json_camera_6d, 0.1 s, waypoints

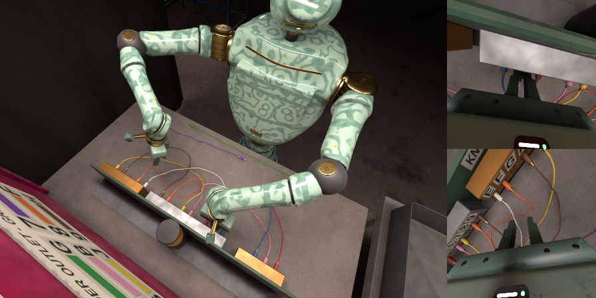R -272 41 801, -28 60 75, -41 -78 47, 24. L -29 281 744, -11 62 78, -87 -44 23, 12. Base. Camera 842, 4 -52 -85
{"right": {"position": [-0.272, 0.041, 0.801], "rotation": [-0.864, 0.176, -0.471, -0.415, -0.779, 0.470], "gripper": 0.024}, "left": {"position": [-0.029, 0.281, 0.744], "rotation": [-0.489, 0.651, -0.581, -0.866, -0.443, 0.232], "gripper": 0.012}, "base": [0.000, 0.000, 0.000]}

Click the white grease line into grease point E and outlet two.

{"right": {"position": [-0.272, 0.043, 0.801], "rotation": [-0.862, 0.182, -0.473, -0.421, -0.777, 0.468], "gripper": 0.024}, "left": {"position": [-0.033, 0.288, 0.740], "rotation": [-0.488, 0.646, -0.587, -0.866, -0.443, 0.232], "gripper": 0.000}, "base": [0.001, 0.000, 0.000]}
